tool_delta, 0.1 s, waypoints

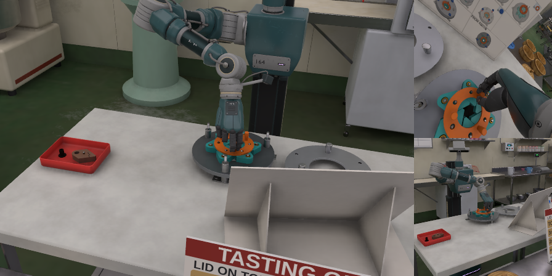R 93 633 994, 2 99 15, -2 15 -99, 5, tips 16 36 124, 24 54 126, 7 56 125, -10 42 56, -22 42 51. Base. Camera 718, 1 52 85, 100 -2 0

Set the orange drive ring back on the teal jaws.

R498500500500500501495t500501499i500500499m500500499r500500500l501500500 B500500500
